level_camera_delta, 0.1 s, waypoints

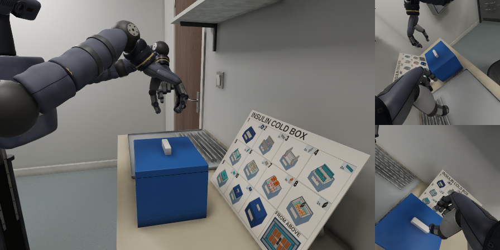R -56 139 663, 3 100 2, 95 -3 32, 40, tips 15 19 124, 20 74 125, 4 74 125, -12 75 122, -27 76 110. L -109 156 954, 0 100 0, -23 0 97, 48, tips 15 -3 124, 15 -90 126, 6 -43 74, -10 -40 66, -21 -39 59. Base. Camera 435, 0 27 96, 100 -2 0

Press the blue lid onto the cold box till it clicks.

done
